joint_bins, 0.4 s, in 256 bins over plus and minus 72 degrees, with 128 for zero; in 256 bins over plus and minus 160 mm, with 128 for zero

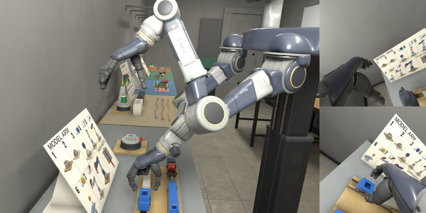R joints -28 55 -66 52 12 -81 85, 484 187 901, -1 0 -100, 99 -11 -1, 54, tips 15 12 124, 23 81 125, 6 81 126, -10 40 66, -22 39 60. L joints 21 73 -28 90 32 -116 23, 560 196 1244, 0 0 -100, -100 0 0, 96, tips 15 12 123, 21 -106 124, 4 -106 125, -13 -107 122, -28 -104 102. Torso joints 677. Base. Camera 537 948 1378, -11 -96 -25, -99 10 5

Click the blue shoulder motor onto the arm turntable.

124 126 128 119 126 134 130 144 128 128 128 128 128 128 128 128 128 128 128 128 128 128 128 128 128 128 128 128 128 128 255 128 128 128 128 128 128 128 128 128 128 128 128 128 128 128 128 128 128 128
